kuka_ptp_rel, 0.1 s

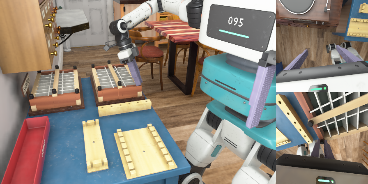R joints 73 101 -89 122 -77 84 62, 225 -398 829, -25 24 -94, -68 -73 0, 17. L joints 111 69 -82 124 112 -108 59, 330 290 1029, 0 0 -100, 0 -100 0, 128. Torso joints 316. Base. Camera 676 406 1263, -43 -77 -47, -87 49 0

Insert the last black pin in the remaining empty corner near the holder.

R: GRIP(30.7)
